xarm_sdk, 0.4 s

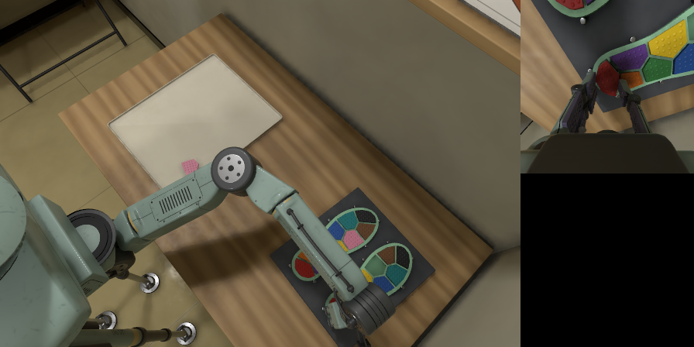R 555 -461 50, 0 0 -100, 88 -47 0, 36. Base. Camera 390 -355 962, 27 30 -91, 75 -66 0
arm.set_servo_cartesian([554.9, -460.6, 50.0, -180.0, 0.2, 61.7])
arm.set_gripper_position(256)
base.move(0.0, 0.0, 0.0)

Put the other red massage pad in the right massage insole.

arm.set_servo_cartesian([554.7, -460.6, 42.4, -180.0, 0.2, 61.6])
arm.set_gripper_position(188)
base.move(0.0, -0.2, 0.0)
